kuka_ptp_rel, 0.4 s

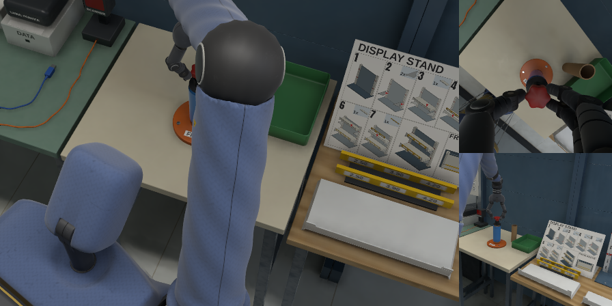R joints 158 -9 -135 104 -17 53 -119, 606 205 221, 0 0 -100, 87 -49 0, 36, tips 0 -29 176, 15 29 178, -15 30 178. Torso joints 452. Camera -167 -453 1445, 44 31 -84, 62 -79 2

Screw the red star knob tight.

PTP_REL {A1 -2.21, A2 1.61, A3 3.03, A4 -0.53, A5 -6.18, A6 -0.35, A7 17.00}
GRIP(18.4)
SET_thumb({thumb_x 0.0, thumb_y 13.5, thumb_z -4.1})
SET_index({index_x 0.0, index_y -12.0, index_z -3.7})
SET_middle({middle_x 0.0, middle_y -11.9, middle_z -2.7})
